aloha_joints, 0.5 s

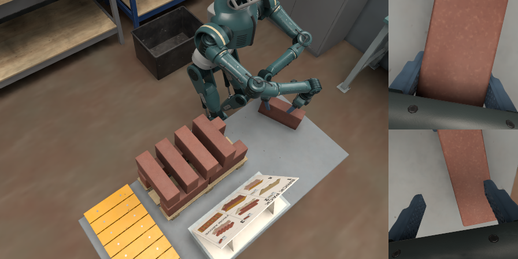R joints 81 8 -89 60 -89 94 -136, 511 -35 186, -21 -3 -98, -14 99 0, 78. L joints 69 7 -106 101 -138 86 114, 395 -27 86, 42 7 -90, 18 -98 0, 67. Torso joints 391. Base. Camera 694 -1137 1536, -31 40 -86, 75 66 4
[1.208, 0.120, -1.850, 1.762, -2.413, 1.507, 1.983, 0.61, 1.415, 0.143, -1.559, 1.053, -1.550, 1.639, -2.366, 0.71, 0.391, 0.000, 0.000, 0.000]

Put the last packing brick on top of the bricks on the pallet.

[1.180, 0.081, -1.850, 1.831, -2.421, 1.580, 2.065, 0.52, 1.421, 0.047, -1.565, 0.943, -1.560, 1.639, -2.418, 0.71, 0.391, 0.000, 0.000, 0.000]
